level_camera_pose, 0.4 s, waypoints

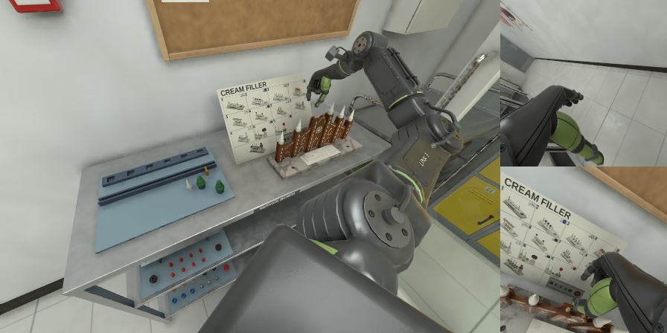R 234 326 660, -16 98 -6, -38 -1 92, 20, tips 15 22 124, 15 72 125, 6 44 74, -10 40 66, -21 39 59. L -492 310 -310, -1 100 0, 99 1 -10, 96, tips 15 12 123, 21 -106 124, 4 -106 125, -13 -107 122, -28 -104 102. Base. Head -52 46. Camera 565, 0 72 70, 100 0 0
R558582415484598494462499592020t500500500i500500500m500500500r500500500l500500500 L377577172499600500599501490096t500500500i500500500m500500500r500500500l500500500 B500500500 E500500

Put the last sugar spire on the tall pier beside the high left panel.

R534588410488599488426499567020m500500499
